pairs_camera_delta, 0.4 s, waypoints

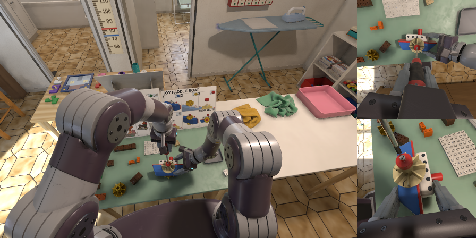R -10 249 876, -67 48 57, -2 -78 63, 69. L -55 123 704, 1 65 76, 99 9 -9, 30. Base. Camera 901, 0 -64 -77

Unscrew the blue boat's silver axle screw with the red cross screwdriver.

R: position x=+0 y=+0 z=+0 rotation rx=+0.1 ry=+0.0 rz=+0.1 grip=-10 | L: position x=-3 y=+0 z=+1 rotation rx=+0.2 ry=+33.5 rz=+40.7 grip=-10 | base forward=+0 left=+0 turn_left=+0.0
